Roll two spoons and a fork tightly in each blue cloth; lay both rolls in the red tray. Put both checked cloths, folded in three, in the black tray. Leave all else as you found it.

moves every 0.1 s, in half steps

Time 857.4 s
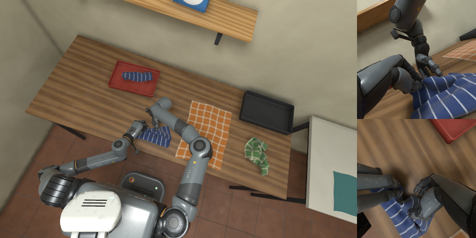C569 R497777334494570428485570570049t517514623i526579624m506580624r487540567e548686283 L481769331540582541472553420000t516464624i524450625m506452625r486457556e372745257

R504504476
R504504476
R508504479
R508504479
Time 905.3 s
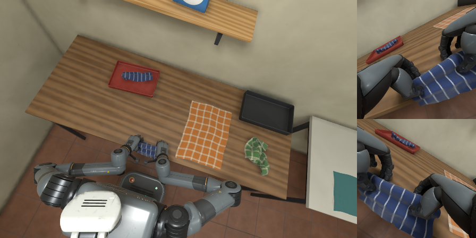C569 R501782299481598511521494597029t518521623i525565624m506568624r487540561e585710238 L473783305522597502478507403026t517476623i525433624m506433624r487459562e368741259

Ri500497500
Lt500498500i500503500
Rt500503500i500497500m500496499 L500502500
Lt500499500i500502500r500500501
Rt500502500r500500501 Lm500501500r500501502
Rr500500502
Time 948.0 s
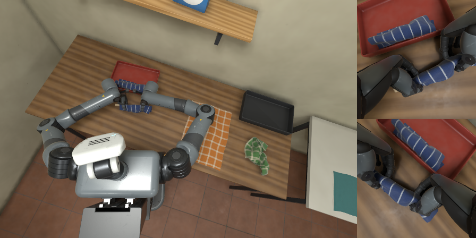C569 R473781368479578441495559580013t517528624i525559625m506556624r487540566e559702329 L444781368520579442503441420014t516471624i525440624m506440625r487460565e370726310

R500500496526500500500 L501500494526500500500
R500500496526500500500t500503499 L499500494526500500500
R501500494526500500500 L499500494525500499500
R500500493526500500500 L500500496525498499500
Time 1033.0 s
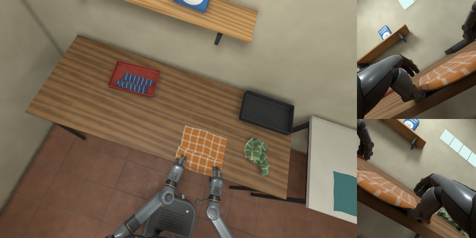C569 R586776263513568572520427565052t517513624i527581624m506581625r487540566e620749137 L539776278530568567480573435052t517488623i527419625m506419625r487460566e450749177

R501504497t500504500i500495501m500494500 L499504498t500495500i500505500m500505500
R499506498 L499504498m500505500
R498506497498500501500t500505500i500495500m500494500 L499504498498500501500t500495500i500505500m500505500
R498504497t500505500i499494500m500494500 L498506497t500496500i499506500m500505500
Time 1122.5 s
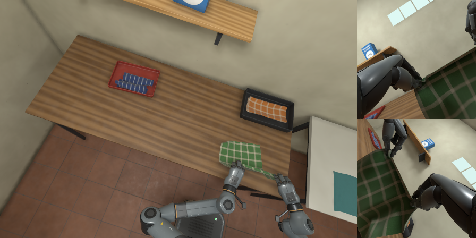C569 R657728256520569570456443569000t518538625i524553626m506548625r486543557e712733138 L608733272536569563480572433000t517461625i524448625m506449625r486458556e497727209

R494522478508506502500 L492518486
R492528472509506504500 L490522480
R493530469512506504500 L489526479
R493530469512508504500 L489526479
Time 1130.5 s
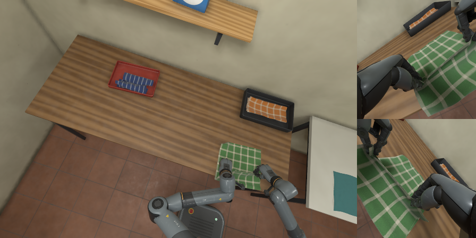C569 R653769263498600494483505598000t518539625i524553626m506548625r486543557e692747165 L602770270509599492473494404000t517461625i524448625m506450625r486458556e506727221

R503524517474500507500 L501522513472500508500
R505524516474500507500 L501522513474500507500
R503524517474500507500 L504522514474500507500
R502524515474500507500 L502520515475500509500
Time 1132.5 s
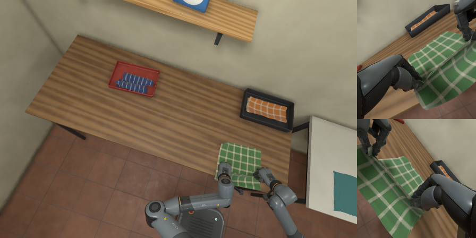C569 R651768259500600499483501599000t518539625i524553626m506548625r486543557e693748157 L600770266510599496473499404000t517461625i524448625m506450625r486458556e501727215

R493482466528500492500 L492488472530498491500e473498460
R493484466528500492500 L491490475529500494500e477502455
R492488468528500492500 L491492475526500493500e482504455
R492494468528500492500 L491496475526500493500
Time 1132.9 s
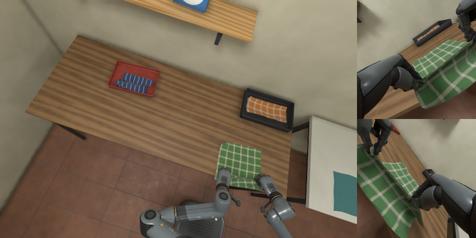C569 R649764252506598520482481596000t518539625i524553626m506548625r486543557e693749143 L599767260516597517474521406000t517461625i524448625m506450625r486458556e496727206

R494496468528500492500 L492498476525500494500
R494496468526500493500 L494500478525500494500
R493498469526500493500 L494500478524498492500
R494498471525500491500 L494500478522498494500
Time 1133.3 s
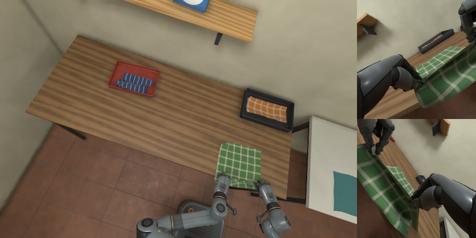C569 R648763245512590542480461590000t518538625i524553626m506548625r486543557e689749128 L598766255521591537475541412000t517461625i524448625m506450625r486458556e493728197

R496498482516500495500 L496500486514500496500
hold
hold
hold
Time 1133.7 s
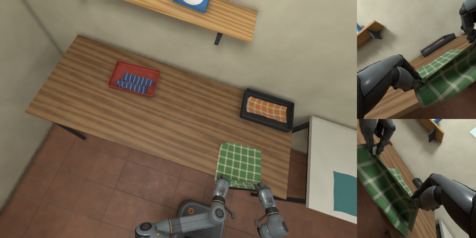C569 R647762243514587548479455587000t518538625i524552626m506548625r486543557e687748122 L597766253523588542476547415000t517461625i524448625m506450625r486458556e492729194

hold
hold
hold
hold
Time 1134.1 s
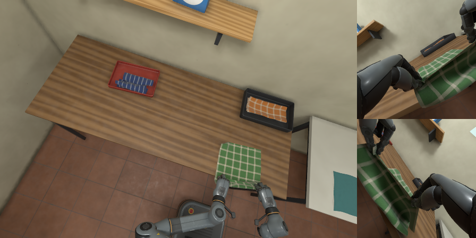C569 R647762243514587548479455587000t518538625i524552626m506548625r486543557e687748122 L597766253523588542476547415000t517461625i524448625m506450625r486458556e492729194

hold
hold
hold
R497488488512500497500 L497494495506500499500
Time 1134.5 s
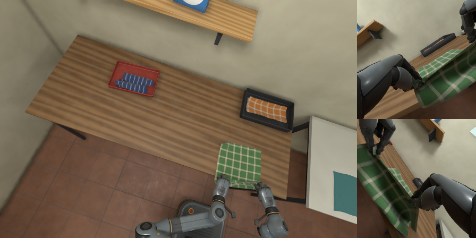C569 R647762243514587548479455587000t518538625i524552626m506548625r486543557e687748122 L597766253523588542476547415000t517461625i524448625m506450625r486458556e492729194

R495478477523502495500 L496488490512500497500
R494474471527504495500e460490435 L496486486517500497500
R494472471529502494500 L495486484517500497500
R494474475529502494500 L494488487514498496500e493492493
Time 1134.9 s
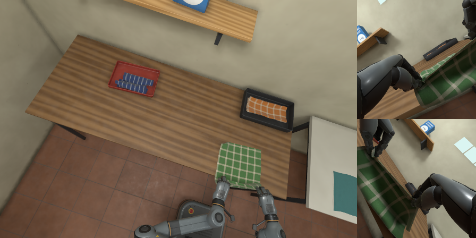C569 R646757239517577561479442579000t518538625i524552626m506548624r486543557e679746110 L597764251525583550477555420000t517461625i524448625m506450625r486458556e491728191

R494478475527502495500 L494490487514498496500e493492493
R492492468522502494500e425474431 L494496483514500496500
R489508455515500493500 L491502475514500496500
R487518452511500495500 L492504472512500497500
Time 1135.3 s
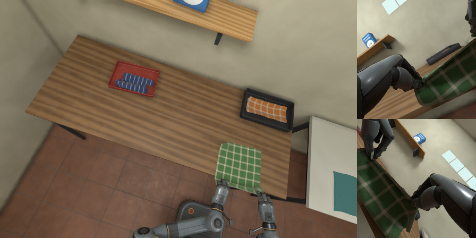C569 R644753233522565573477430568000t518538625i524552626m506548624r486543557e666741096 L596762248527577558479564426000t517461625i524448625m506450625r486458556e490727189

R489518452512498497500e580462485 L493506474512500497500
R490516454512498497500e584462495 L494506475512500497500
R489518455511500498500e566468499 L493508474511500498500
R490526464e540478501 L491514477508500497500
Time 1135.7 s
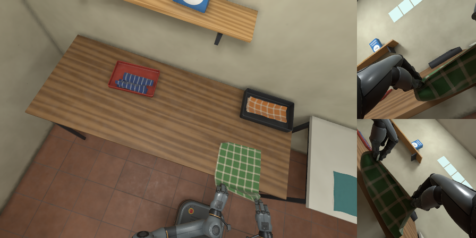C569 R641757223523558578475426562000t518538625i524553626m506548624r486543557e681733094 L595762242529571565480570432000t517461625i524448625m506450625r486458556e489726185

R492536476500500500500e520490502 L492522484
R497542483497498502500e511496503 L494528487
R500542488494500501500e506500501 L496528490498498501500
R505530504489500502500e491506501 L499520498496498500500
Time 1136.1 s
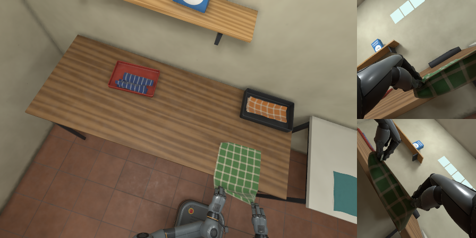C569 R640765218522558579475425562000t518538625i524553626m506548624r486543557e684732095 L594767239530569566481572434000t517461625i524448625m506450625r486458556e489727184

R508520524484500505500 L501512509492500503500
R511516533482500504500 L500510514490500504500
R510514536482500504500 L501510516490500504500
R510514536480502505500 L502510515492500503500
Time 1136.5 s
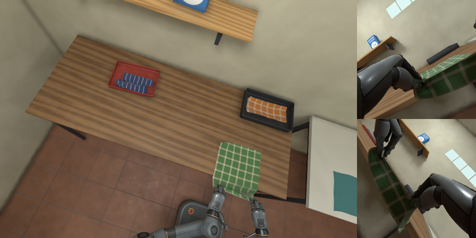C569 R641770224520568571477433571000t518538625i524553626m506548624r486543557e676736095 L594771241528573562480567429000t517461625i524448625m506450625r486458556e490728185

R512510535482502504500e385526496 L502508515491500501500
R514500534484502505500e438526515 L502504515488500503500
R511500529484500505500e515526535 L502502518484500505500
R509506525480500505500e556526545 L505500520483500506500
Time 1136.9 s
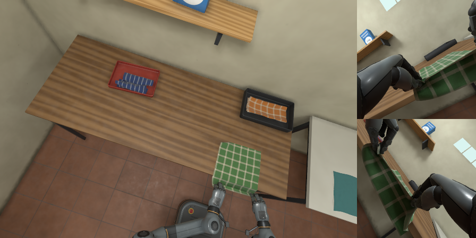C569 R643771230518576563481440578000t518538625i524553626m506548624r486543557e664742098 L594772243527578556479562424000t517461625i524448625m506450625r486458556e490728186

R511506529475500506500e571528562 L509500525478500506500
R510502536472500508500e576528580 L508500528475500506500
R509502541469500507500 L507500531474500507500
R510502543468500508500 L508500532472500508500
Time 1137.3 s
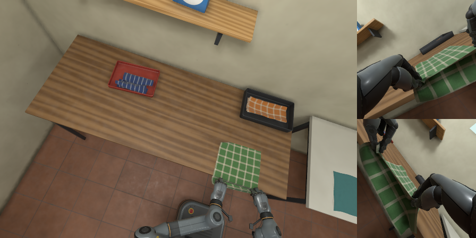C569 R645772237513588545483457589000t518538625i524553626m506548625r486543557e679748113 L596773249523589540476545414000t517461625i524448625m506450625r486458556e492729191

R509502541468500508500 L508500532470500509500
R511502540469500507500 L507500531471500511500
R510502539470500509500 L508502528472502508500
R509502534470500509500 L509504525472500508500
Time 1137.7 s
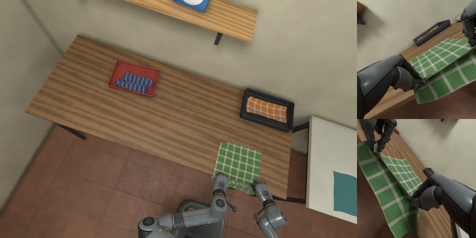C569 R647774245507597524485477596000t518539625i524553626m506548625r486543557e686752132 L598773255517596520473524407000t517461625i524448625m506450625r486458556e495730200

R509504530472500508500 L506504525472500508500
R509504530472500508500 L506504525472500508500
R509506530472500508500 L506506525472500508500
R508504532472500508500 L509506525472500508500
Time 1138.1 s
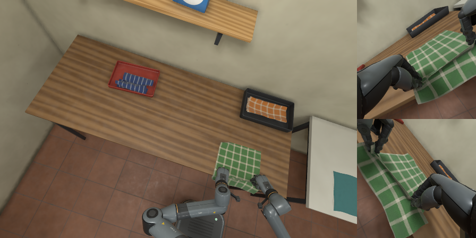C569 R649775251502600505486495599000t518539625i524553626m506548625r486543557e688752148 L599774260512599503473506404000t517461625i524448625m506450625r486458556e500729209

R508506532472500508500 L507506526472500508500e524490551
R510506531474500507500 L507506526472500508500
R509506530474502507500 L507506526472502508500
R509506530474502507500 L508506524472502508500
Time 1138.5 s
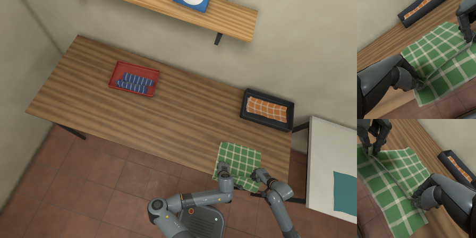C569 R650776257495598482485517597000t518539625i524553626m506548625r486543557e688751162 L600776265505598479473481406000t517461625i524448625m506450625r486458556e506728219

R506502522480500505500 L506504517481500507500
L503500508
hold
hold
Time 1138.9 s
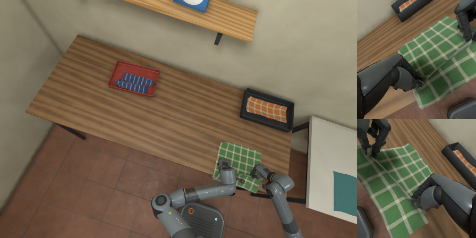C569 R651777260493596473485526595000t518539625i524553626m506548625r486543557e687749168 L601777268502596471474472408000t517461625i524448625m506450625r486458556e509728223

hold
hold
R501502502
L499502503
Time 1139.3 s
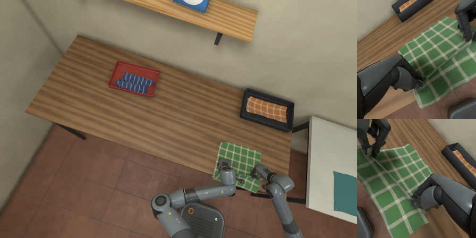C569 R651777260493596474485525596000t518539625i524553626m506548625r486543557e687749168 L601776267502596471474473407000t517461625i524448625m506450625r486458556e509728223

hold
hold
hold
hold
hold
